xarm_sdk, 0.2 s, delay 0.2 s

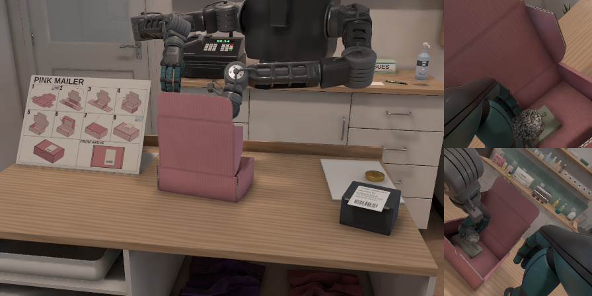R 541 -162 242, 13 5 -99, 90 41 14, 40, tips 15 19 124, 21 74 125, 4 75 125, -13 75 121. L 623 30 103, -1 0 -100, -100 -8 1, 41, tips 15 -18 124, 21 -73 125, 4 -74 126, -13 -73 121. Base. Camera 1667 606 547, -83 -45 -34, -47 88 0
right.set_servo_cartesian([541.0, -161.7, 241.6, 172.0, 0.3, 114.5])
right.set_gripper_position(357)
right.move_thumb(15.4, 19.2, 124.1)
right.move_index(20.6, 74.4, 125.5)
right.move_middle(4.2, 74.8, 124.9)
right.move_ring(-12.7, 75.3, 121.5)
left.set_servo_cartesian([623.0, 30.2, 103.4, 179.4, 0.3, -85.2])
left.set_gripper_position(362)
left.move_thumb(14.7, -17.7, 124.3)
left.move_index(21.0, -73.5, 125.3)
left.move_middle(4.1, -73.8, 125.6)
left.move_ring(-12.6, -72.7, 121.4)
base.move(0.0, 0.0, 0.0)

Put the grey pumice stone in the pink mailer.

right.set_servo_cartesian([540.8, -161.8, 241.1, 172.0, 0.2, 114.5])
right.set_gripper_position(363)
right.move_thumb(15.6, 19.2, 124.3)
right.move_index(20.7, 74.3, 125.5)
right.move_middle(3.4, 75.1, 125.4)
right.move_ring(-12.8, 75.4, 121.4)
left.set_servo_cartesian([646.8, 34.7, 49.9, 179.8, 0.1, -85.5])
left.set_gripper_position(229)
left.move_thumb(14.3, -39.8, 119.4)
left.move_index(21.0, -61.2, 122.4)
left.move_middle(3.9, -65.4, 123.5)
left.move_ring(-12.7, -69.4, 120.8)
base.move(0.1, -0.1, 0.0)
